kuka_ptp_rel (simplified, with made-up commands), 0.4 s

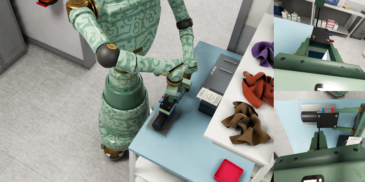R joints 95 12 -112 82 119 -82 55, 475 -35 187, 0 0 -100, -62 79 0, 3. L joints 10 25 -37 94 101 -35 115, 425 18 102, 41 -87 -26, -90 -43 0, 56. Torso joints 433. Base. Camera 1093 -662 1296, -52 36 -77, 56 83 1

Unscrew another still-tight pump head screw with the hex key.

R: PTP_REL {A1 -4.87, A2 1.07, A3 7.37, A4 0.06, A5 -3.11, A6 -7.65, A7 -44.57}
R: GRIP(0.0)
L: GRIP(45.7)
